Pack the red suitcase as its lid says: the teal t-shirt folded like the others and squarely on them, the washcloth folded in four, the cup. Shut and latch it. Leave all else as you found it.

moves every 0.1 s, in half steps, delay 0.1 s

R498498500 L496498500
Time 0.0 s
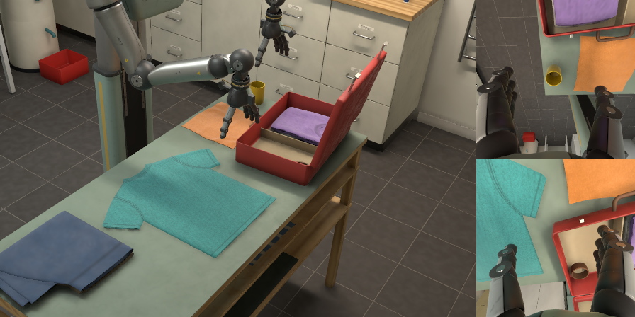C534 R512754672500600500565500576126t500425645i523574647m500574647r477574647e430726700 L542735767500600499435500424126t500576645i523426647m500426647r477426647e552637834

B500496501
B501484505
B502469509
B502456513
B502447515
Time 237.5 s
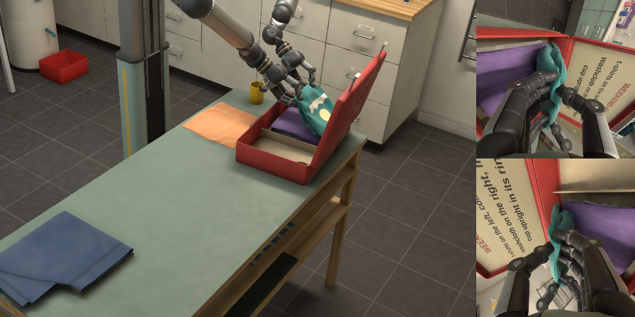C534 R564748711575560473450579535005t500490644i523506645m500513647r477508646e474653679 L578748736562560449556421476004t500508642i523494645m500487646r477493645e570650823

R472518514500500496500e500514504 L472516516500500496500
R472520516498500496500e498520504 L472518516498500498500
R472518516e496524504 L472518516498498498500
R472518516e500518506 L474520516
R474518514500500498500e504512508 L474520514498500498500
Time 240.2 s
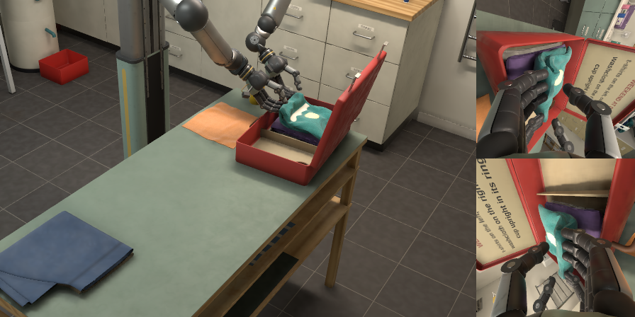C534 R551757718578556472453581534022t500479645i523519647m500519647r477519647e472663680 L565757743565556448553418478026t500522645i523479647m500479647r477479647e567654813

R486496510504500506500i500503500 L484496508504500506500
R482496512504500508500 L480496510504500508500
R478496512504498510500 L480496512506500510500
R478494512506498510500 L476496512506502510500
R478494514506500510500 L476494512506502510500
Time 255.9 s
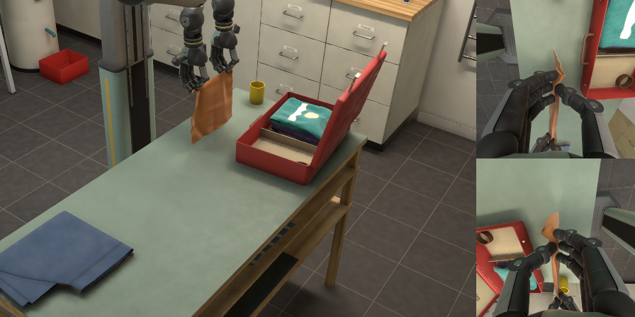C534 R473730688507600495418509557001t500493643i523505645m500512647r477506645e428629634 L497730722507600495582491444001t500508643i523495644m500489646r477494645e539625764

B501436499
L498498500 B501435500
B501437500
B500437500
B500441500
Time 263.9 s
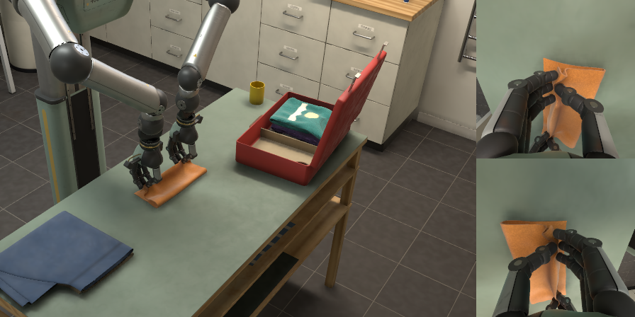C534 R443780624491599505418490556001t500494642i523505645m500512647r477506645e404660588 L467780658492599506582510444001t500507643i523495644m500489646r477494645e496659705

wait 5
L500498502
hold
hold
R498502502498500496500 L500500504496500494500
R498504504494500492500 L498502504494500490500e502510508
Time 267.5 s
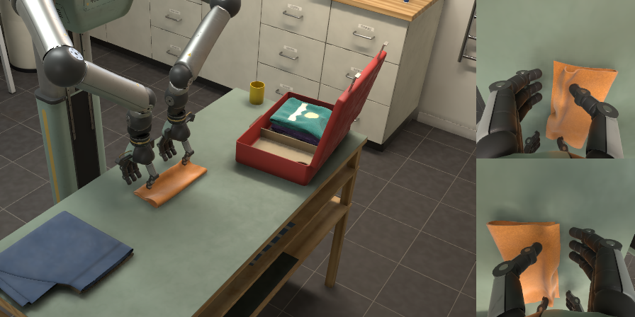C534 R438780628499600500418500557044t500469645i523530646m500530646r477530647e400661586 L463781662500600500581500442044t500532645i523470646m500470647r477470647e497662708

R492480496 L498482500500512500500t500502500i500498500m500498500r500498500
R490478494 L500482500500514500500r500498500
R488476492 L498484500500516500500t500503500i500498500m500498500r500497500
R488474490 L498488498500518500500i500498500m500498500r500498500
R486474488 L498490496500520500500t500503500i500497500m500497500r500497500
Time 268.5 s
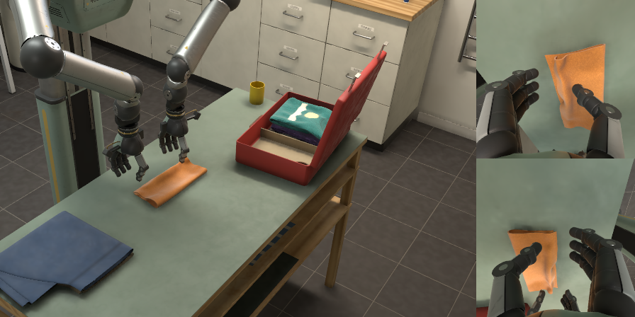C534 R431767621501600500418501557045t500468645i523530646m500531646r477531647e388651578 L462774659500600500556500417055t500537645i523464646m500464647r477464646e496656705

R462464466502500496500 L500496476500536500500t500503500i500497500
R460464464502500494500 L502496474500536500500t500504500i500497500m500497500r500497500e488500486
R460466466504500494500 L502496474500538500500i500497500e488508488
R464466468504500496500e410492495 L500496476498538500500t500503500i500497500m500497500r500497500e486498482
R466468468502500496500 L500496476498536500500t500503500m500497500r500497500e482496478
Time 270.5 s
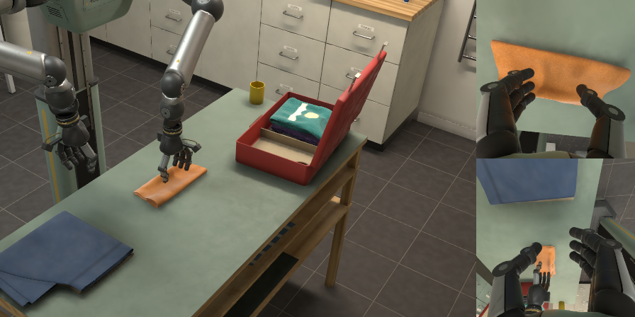C534 R402741593514599506418508557045t500468645i523530646m500531646r477531647e324640581 L462778637500600500449500414069t500544645i523458646m500458646r477458646e483663693

R492490496 L498504498500512500500e490512496
R496496500500500500500 L498502500
R500498502 L500500502
hold
hold
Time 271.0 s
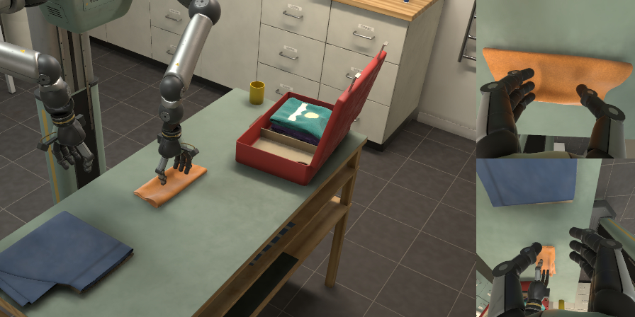C534 R401740592515599506418509557045t500468645i523530646m500531646r477531647e323640581 L461779636500600500443500418069t500544645i523458646m500458646r477458646e482664693

L498502504
L498508504498502500500
L498514506
L500516506500502500500e492518502
L498516504500504500500e490522502
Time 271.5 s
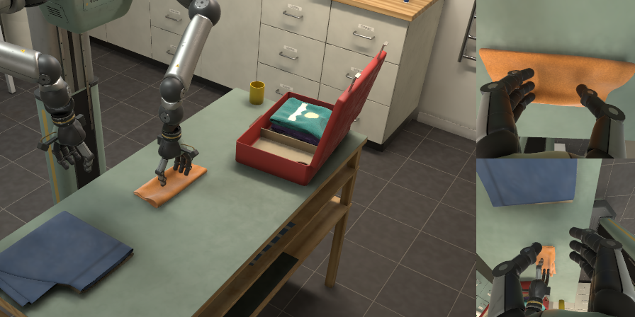C534 R401740592515599506418509557045t500468645i523530646m500531646r477531647e323640581 L461781637500600500442500418069t500544645i523458646m500458646r477458646e482665693

L498516504e490522502
L498512504500502500500
L498508504500502500500
L498506504
hold
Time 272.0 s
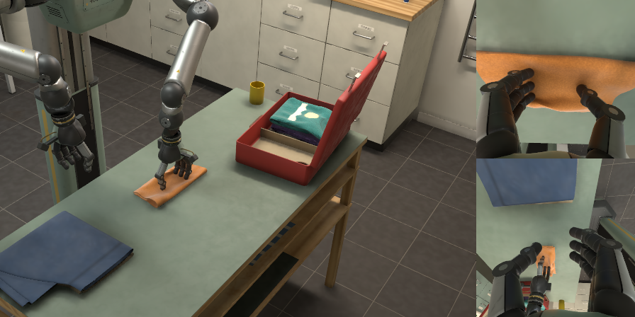C534 R401740592515599506418509557045t500468645i523530646m500531646r477531647e323640581 L461785637500600500440500420069t500544645i523458646m500458646r477458646e480670694

Lr500499500
Lt500498500i500502500m500502500r500502500
Lt500496500
Lt500491499i500505500m500505500r500505500
L498502504t500486498i500507500m500507500r500507500
Lt500486498i500508500m500508500r500508500
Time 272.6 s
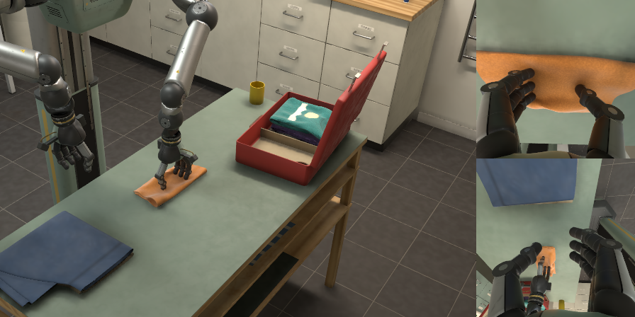C534 R401740592515599506418509557045t500468645i523530646m500531646r477531647e323640581 L461785637500600501440501420063t500540645i523460646m500459646r477460646e480670694

Lt500488499i500509500m500508500r500509500
Li500508500m500508500r500508500
Lt500497500
Li500504500m500505500r500505500
Lt500501501i500502500m500502500r500502500
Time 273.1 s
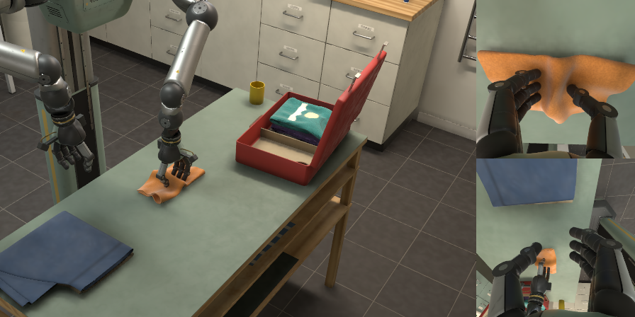C534 R401740592515599506418509557045t500468645i523530646m500531646r477531647e323640581 L461785637500600501440501420040t500527643i523470646m500469646r477470646e480670694

Lt500504501i500499500m500499500r500499500
Lt500506501
Lt500506501i500498500r500498500
Lt500506501i500498501m500498501
Lt500501501i500501501m500501501r500501501
Lt500498500i500501500m500501500r500501500
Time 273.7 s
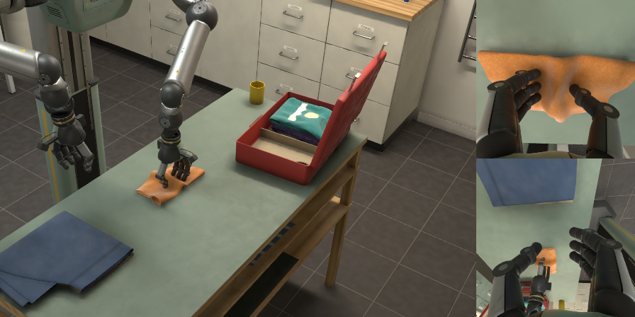C534 R401740592515599506418509557045t500468645i523530646m500531646r477531647e323640581 L461785637500600501440500420046t500532644i523468646m500468646r477468646e480670694

Lt500492499i500503500m500504500r500504500
Lt500487497i500506499m500506499r500506499
Lt500487497i500507499m500507499r500507499
Lt500489497i500507499m500507499r500507499
Lt500492498i500506499m500507499r500506499
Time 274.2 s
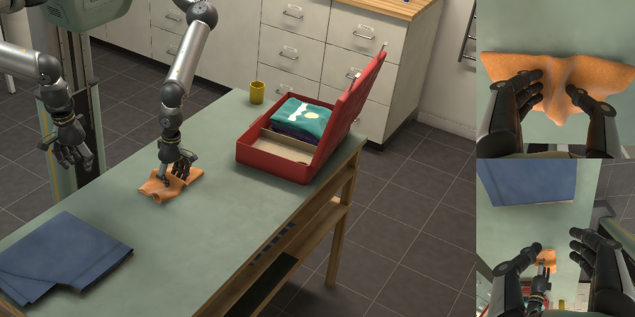C534 R401740592515599506418509557045t500468645i523530646m500531646r477531647e323640581 L461785637500600501440501420033t500523643i523473646m500473646r477473646e480670694

Lt500493499i500506500r500506500
Li500505500m500505500r500505500
Lt500495500i500505500m500505500r500505500
Lt500496500i500505500m500505500r500505500
Lt500496500i500504500m500505500r500505500
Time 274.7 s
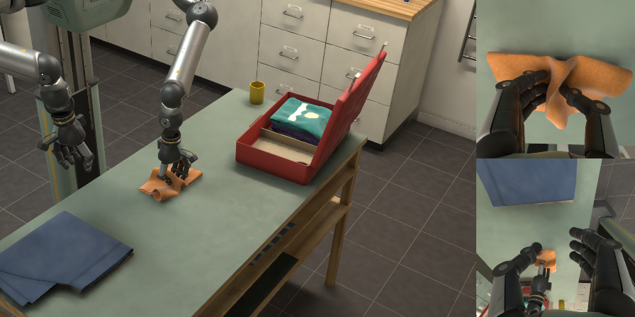C534 R401740592515599506418509557045t500468645i523530646m500531646r477531647e323640581 L461785637500600501440500420015t500513641i523481645m500481645r477481645e480670694

Lt500495499i500504499m500505499
Li500504499r500504499
Lt500495499i500504500m500504500r500504500
hold
Li500503500m500505500r500503500
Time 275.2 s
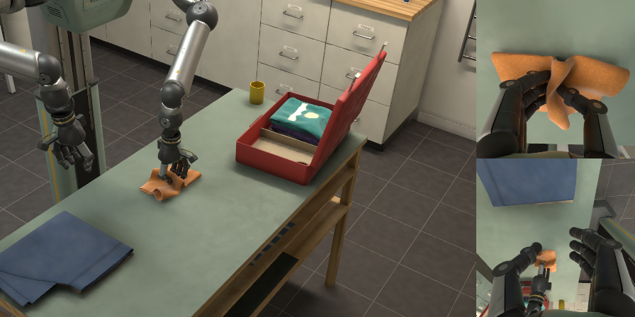C534 R401740592515599506418509557045t500468645i523530646m500531646r477531647e323640581 L461785637500600500440500420008t500510641i523486645m500484645r477486645e480670694

Lt500495499i500503500m500506499r500503499
Li500504499r500504499
Lt500494498
Lm500506499
Lt500494498
Li500503500r500502500
Lm500507498
Lt500494497r500503499
Lt500493497i500503499m500508498
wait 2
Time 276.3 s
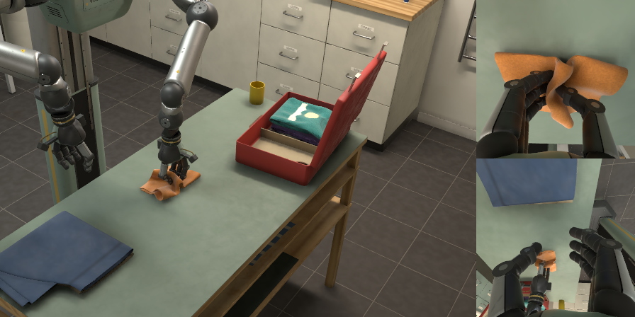C534 R401740592515599506418509557045t500468645i523530646m500531646r477531647e323640581 L461785637500600500440500420006t500509642i523490645m500485646r477490645e480670694

L500492504
L500482504
L500474502
L500468502r500502500
L500462504
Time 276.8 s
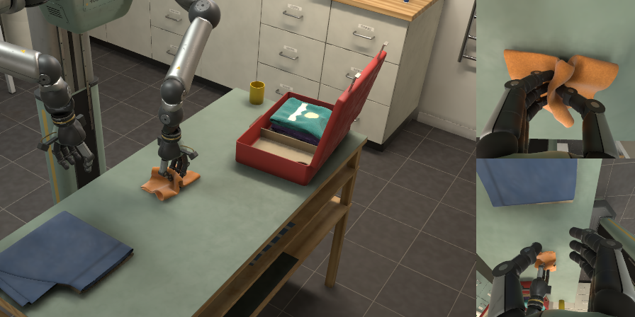C534 R401740592515599506418509557045t500468645i523530646m500531646r477531647e323640581 L461781637500600500440500420005t500509642i523490645m500486646r477490645e481668694

L502460504
L504458504i500502499r500502499
L504456504500498500500
L504454504t500493497r500502499
L504454504
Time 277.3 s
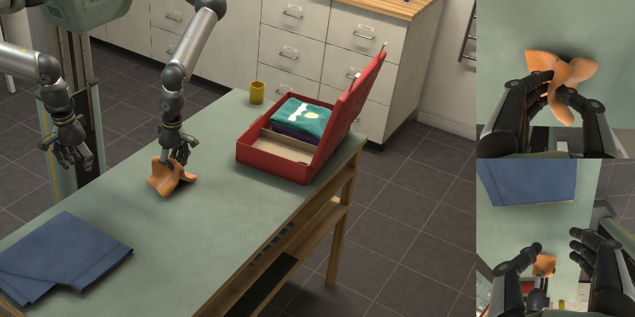C534 R401740592515599506418509557045t500468645i523530646m500531646r477531647e323640581 L462770637500600500441500419005t500509642i523491645m500486646r477491645e486661695

L506454504500498500500i500502500
L506454504
L508456506500498500500
L510458506
L518458508500498500500i500502499
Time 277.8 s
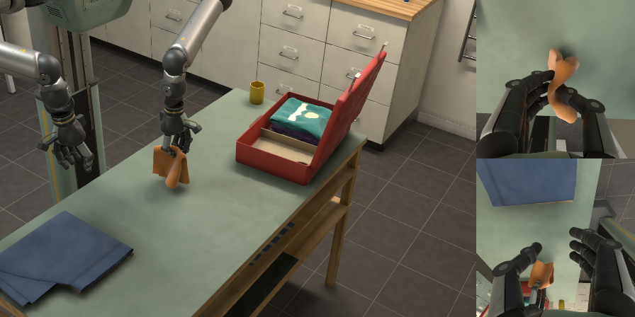C534 R401740592515599506418509557045t500468645i523530646m500531646r477531647e323640581 L464758638500600500442500419005t500509642i523491645m500486646r477491645e490654697

L526460512m500508498
L532462516500496500500
L534464518
L536466518500498500500t500492497
L538470518500498500500
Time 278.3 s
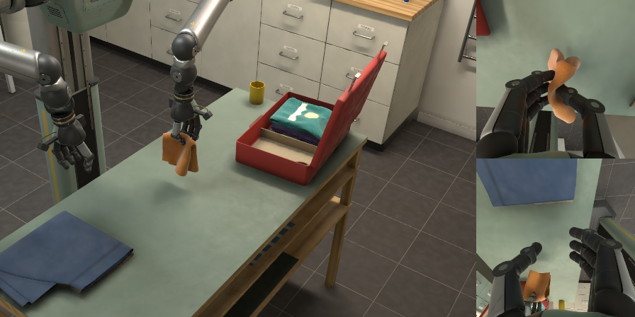C534 R401740592515599506418509557045t500468645i523530646m500531646r477531647e323640581 L473747642500600500444500417005t500509643i523491645m500486647r477491645e497646704

L536474518500496500500r500502499
L534476516i500502499
L530480514502498500500e508478512
L524484512e504472502
L512490510e502480500
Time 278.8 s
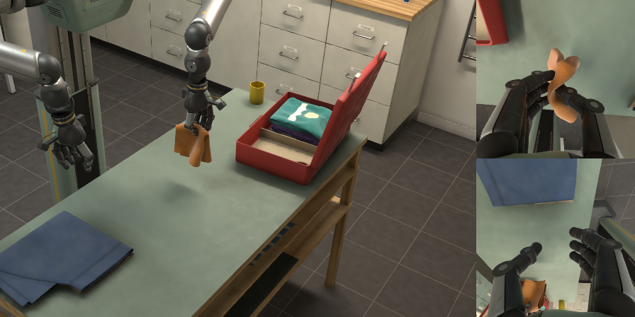C534 R401740592515599506418509557045t500468645i523530646m500531646r477531647e323640582 L481742645500600500446500416005t500508643i523491645m500486647r477491645e501641708

Le500494498
hold
hold
hold
hold
